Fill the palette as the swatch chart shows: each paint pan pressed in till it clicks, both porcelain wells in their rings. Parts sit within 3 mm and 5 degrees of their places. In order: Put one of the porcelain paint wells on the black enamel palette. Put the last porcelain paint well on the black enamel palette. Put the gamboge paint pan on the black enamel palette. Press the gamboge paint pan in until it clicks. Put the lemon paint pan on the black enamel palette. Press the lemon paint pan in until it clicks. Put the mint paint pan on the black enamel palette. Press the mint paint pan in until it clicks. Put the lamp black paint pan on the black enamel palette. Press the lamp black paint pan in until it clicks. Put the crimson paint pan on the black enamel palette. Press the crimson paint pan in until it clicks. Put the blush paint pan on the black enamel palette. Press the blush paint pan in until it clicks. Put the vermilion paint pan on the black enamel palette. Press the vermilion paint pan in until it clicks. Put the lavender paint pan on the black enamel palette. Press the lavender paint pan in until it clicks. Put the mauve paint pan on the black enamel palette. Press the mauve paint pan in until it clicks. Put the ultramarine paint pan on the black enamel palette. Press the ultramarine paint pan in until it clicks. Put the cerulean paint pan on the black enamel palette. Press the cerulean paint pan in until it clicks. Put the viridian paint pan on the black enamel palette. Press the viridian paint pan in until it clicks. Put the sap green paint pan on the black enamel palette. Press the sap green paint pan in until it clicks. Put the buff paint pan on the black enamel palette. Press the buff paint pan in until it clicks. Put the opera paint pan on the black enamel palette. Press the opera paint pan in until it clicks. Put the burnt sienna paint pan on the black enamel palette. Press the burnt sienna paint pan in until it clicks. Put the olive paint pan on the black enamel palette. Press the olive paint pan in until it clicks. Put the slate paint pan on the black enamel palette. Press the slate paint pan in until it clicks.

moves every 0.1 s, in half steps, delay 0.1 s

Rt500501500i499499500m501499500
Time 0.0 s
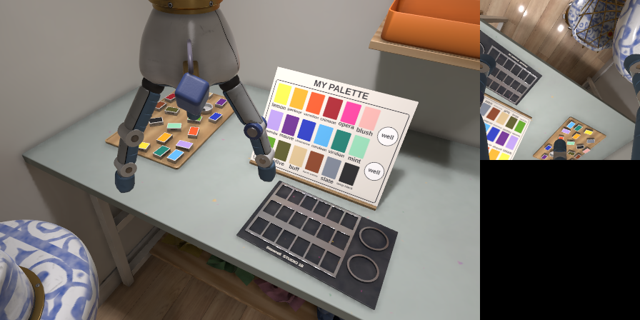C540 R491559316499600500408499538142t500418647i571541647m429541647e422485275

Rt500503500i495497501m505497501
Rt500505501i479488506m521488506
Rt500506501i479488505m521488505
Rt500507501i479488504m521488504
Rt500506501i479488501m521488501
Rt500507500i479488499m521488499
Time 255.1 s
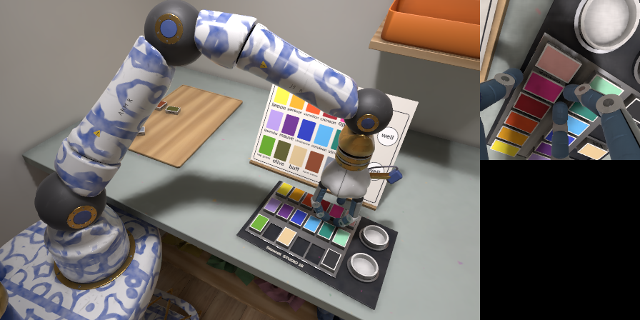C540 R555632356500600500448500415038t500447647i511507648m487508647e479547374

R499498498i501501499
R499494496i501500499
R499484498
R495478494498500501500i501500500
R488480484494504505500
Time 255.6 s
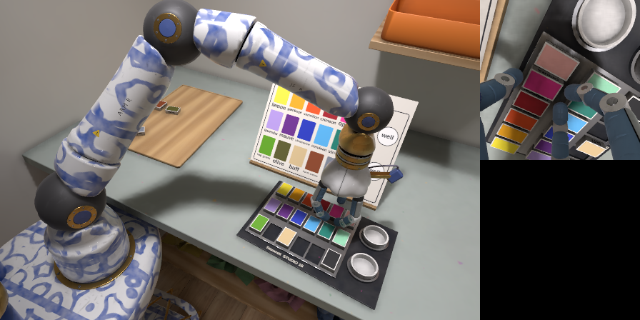C540 R555631355500600500448500415039t500447647i512507647m487508647e479546373

R484486476490506505500
R485494475488504507500
R487502480489502507500
R493512489
R497516497
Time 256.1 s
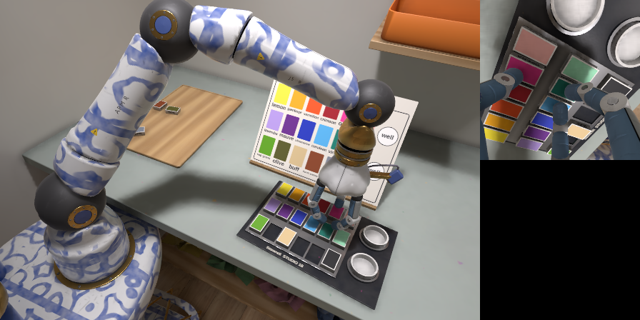C540 R552628350495600493445491417039t500447647i513507647m487508647e478546374

R498518499
R501518498498500501500t500501500
hold
R500514500t500502502
hold
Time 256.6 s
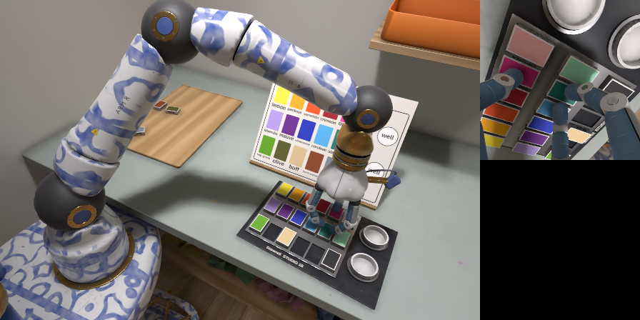C540 R551630350496600493445492417039t500448646i513507647m487508647e478546374

Rt500501503
R499510498t500502502
R499496498t500501501
R495482503494496505500
R486478512497480503500
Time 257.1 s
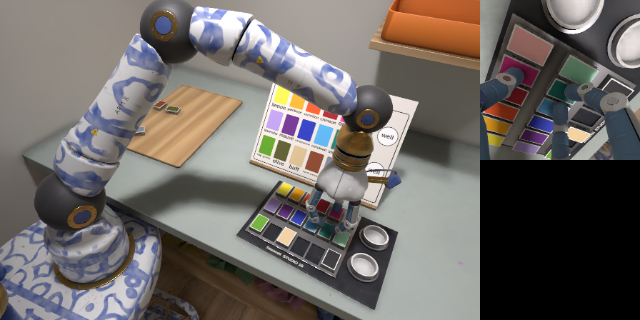C540 R551629350495600493445492417039t500448648i513507647m487508647e478546374

R470480524498464499500
R452488542500452500500
R438492555500444500500
R430496560502442501500
R426498568502442501500
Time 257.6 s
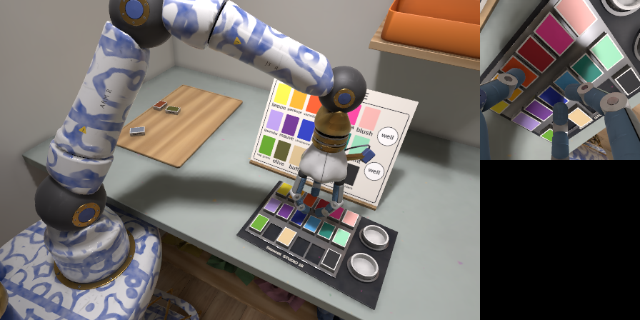C540 R542626358498600491476491403038t500449648i513507647m487508647e466538373

R425498569501444502500
R424500571501442502500
R424500571501442502500
R426498574502442501500
R427500576501442502500
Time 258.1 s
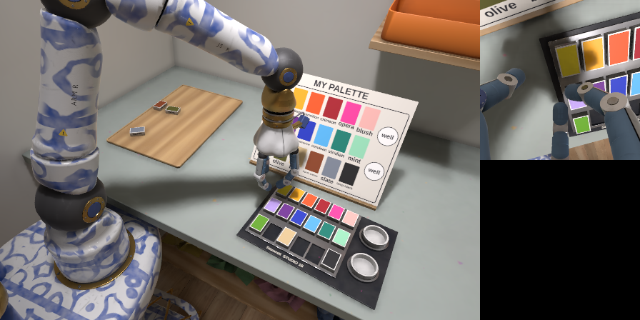C540 R520625378503600493534492406038t500449648i513507647m487508647e446529361

R427500576501442502500
R430500575503444503500
R429498577503444503500
R430500579501444502500
R430500579501442504500
